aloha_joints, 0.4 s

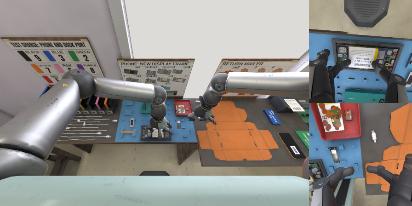R joints 91 48 -117 109 -64 -8 -120, 466 -259 78, 1 1 -100, -1 -100 -1, 27, tips 0 -23 129, 23 102 129, 0 21 131, -23 103 129. L joints 78 8 -107 94 -70 -12 86, 419 -25 38, -2 -3 -100, 0 100 -3, 50, tips 0 37 144, 23 -80 144, 0 -31 146, -23 -78 145. Torso joints 809. Base. Head 0 54. Camera 129 -2 724, 59 0 -81, 0 -100 0
[1.358, 0.131, -1.871, 1.639, -1.229, -0.217, 1.492, 0.40, 0.000, 0.037, 0.144, 0.023, -0.080, 0.144, 0.000, -0.031, 0.146, -0.023, -0.078, 0.145, 1.595, 0.835, -2.049, 1.898, -1.115, -0.132, -2.101, 0.21, 0.000, -0.023, 0.129, 0.023, 0.102, 0.129, 0.000, 0.021, 0.131, -0.023, 0.103, 0.129, 0.809, 0.000, 0.000, 0.000, 0.000, 0.941]

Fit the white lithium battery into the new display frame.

[1.353, 0.130, -1.874, 1.629, -1.224, -0.218, 1.483, 0.28, 0.000, 0.026, 0.142, 0.023, -0.080, 0.144, 0.000, -0.014, 0.141, -0.023, -0.078, 0.144, 1.595, 0.835, -2.049, 1.897, -1.115, -0.132, -2.101, 0.21, 0.000, -0.023, 0.129, 0.023, 0.102, 0.130, 0.000, 0.021, 0.131, -0.023, 0.103, 0.129, 0.809, 0.000, 0.000, 0.000, 0.002, 0.941]
